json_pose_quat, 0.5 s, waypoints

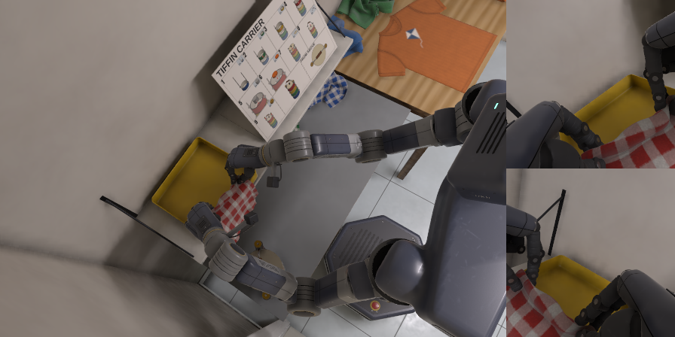R 547 195 477, 17 41 -90, 93 23 28, 0, tips 16 34 125, 25 47 125, 5 47 126, -10 43 56, -22 42 51. L 547 314 476, 24 -20 -95, -95 16 -28, 2, tips 17 -37 126, 26 -53 126, 10 -54 126, -10 -43 56, -22 -42 51. Base. Camera 204 371 1484, 29 -21 -93, -82 -56 -13
{"right": {"position": [0.547, 0.195, 0.477], "rotation": [0.054, -0.579, -0.784, -0.220], "gripper": 0.000, "thumb": [0.016, 0.034, 0.125], "index": [0.025, 0.047, 0.125], "middle": [0.005, 0.047, 0.126], "ring": [-0.010, 0.043, 0.056], "little": [-0.022, 0.042, 0.051]}, "left": {"position": [0.547, 0.314, 0.476], "rotation": [0.030, -0.628, 0.762, -0.157], "gripper": 0.002, "thumb": [0.017, -0.037, 0.126], "index": [0.026, -0.053, 0.126], "middle": [0.010, -0.054, 0.126], "ring": [-0.010, -0.043, 0.056], "little": [-0.022, -0.042, 0.051]}, "base": [0.000, 0.000, 0.000]}

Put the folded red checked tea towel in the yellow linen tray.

{"right": {"position": [0.667, 0.194, 0.440], "rotation": [0.061, -0.580, -0.783, -0.216], "thumb": [0.017, 0.061, 0.115], "index": [0.021, 0.037, 0.120], "middle": [0.005, 0.036, 0.119], "ring": [-0.010, 0.044, 0.056], "little": [-0.021, 0.041, 0.052]}, "left": {"position": [0.666, 0.315, 0.439], "rotation": [0.024, -0.627, 0.764, -0.151], "gripper": 0.000, "thumb": [0.017, -0.064, 0.115], "index": [0.021, -0.040, 0.121], "middle": [0.006, -0.041, 0.119], "little": [-0.021, -0.042, 0.051]}}
